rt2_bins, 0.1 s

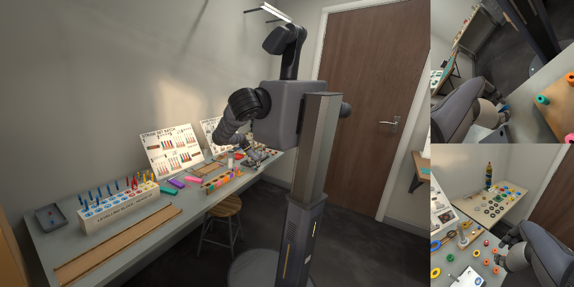R 458 -481 224, 37 21 -90, 50 -87 0, 5, tips 15 32 125, 15 61 125, 7 43 74, -10 40 66, -21 39 59. L 349 -168 15, 5 -17 -98, 97 26 0, 6, tips 15 -32 124, 16 -62 125, 7 -43 74, -10 -40 66, -21 -39 59. Base. Camera -482 758 603, 77 -55 -32, -58 -81 1

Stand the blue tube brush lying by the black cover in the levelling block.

0 128 128 128 128 128 128 240 128 128 128 128 128 128 128 128 128 128 128 128 128 128 128 128 128 128 128 128 128 241 128 126 128 128 129 128 128 128 128 128 128 128 128 128 128 128 128 128
